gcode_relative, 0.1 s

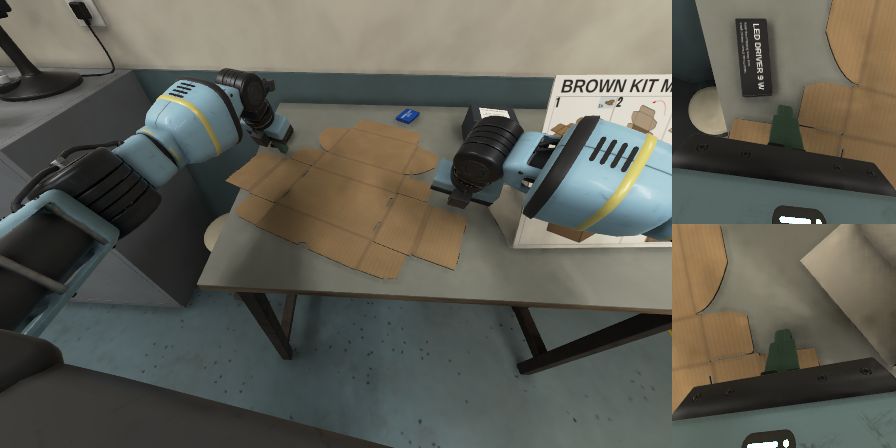R 664 -163 824, 46 -13 -88, -27 -96 0, 0. L 788 279 823, 45 -12 -89, -27 -96 -1, 0. Base. Head 11 49. Camera 219 15 1211, 64 13 -76, 20 -98 0

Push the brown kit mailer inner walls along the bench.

T1 G91 G1 X-0.3 Y0.2 Z-2.6
T2 G91 G1 X-0.5 Y-0.4 Z-3.0
